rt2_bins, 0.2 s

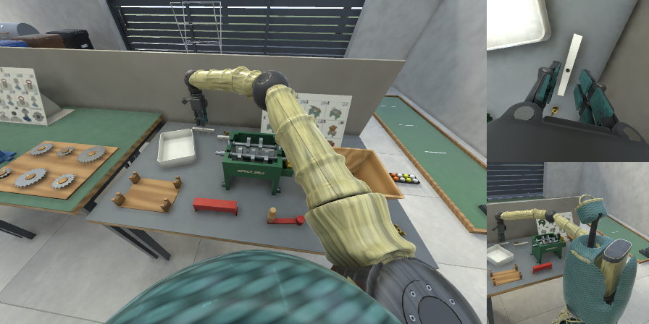R 1008 -69 79, -1 0 -100, 88 -47 -1, 36. Base. Head -19 46. Camera 127 -26 601, 66 -23 -72, -32 -95 0

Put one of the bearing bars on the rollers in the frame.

0 129 128 124 128 129 129 172 128 128 128 128 128
